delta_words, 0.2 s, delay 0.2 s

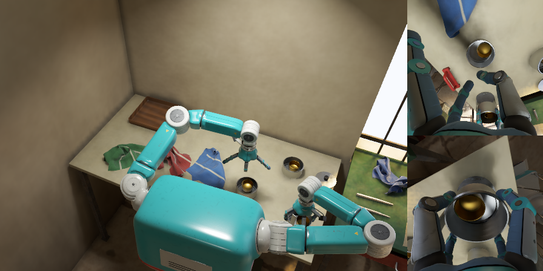R 400 1361 867, 1 100 0, -100 1 8, 92, tips 0 -49 123, 53 0 123, 0 56 124, -53 0 123. L 184 1262 1066, 0 100 0, 18 0 98, 13, tips 0 13 123, 96 0 109, 0 -13 123, -96 0 109. Base. Camera 1460, 0 71 71, 100 0 0

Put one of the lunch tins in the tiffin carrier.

R down 10 close 15t500522496i464497493m500464495r536497493 L right 0 close 1t500499500i500500500m500500500r500500500 B500500500
